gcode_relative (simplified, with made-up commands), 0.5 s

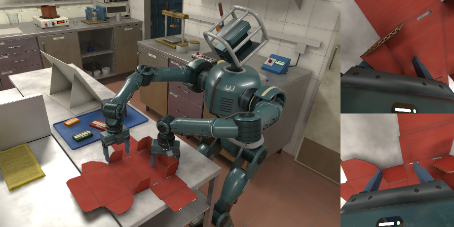R 598 -100 37, 0 4 -100, -100 -1 0, 84. L 461 54 14, -1 -3 -100, 76 -65 2, 88. Base. Camera 978 722 751, -54 -68 -50, -79 61 3

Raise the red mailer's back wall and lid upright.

T1 G91 G1 X-30.4 Y-0.5 Z38.3 A0.0 B9.8 C0.1 S82.2
T2 G91 G1 X0.0 Y0.0 Z0.0 A0.0 B0.0 C0.0 S90.2
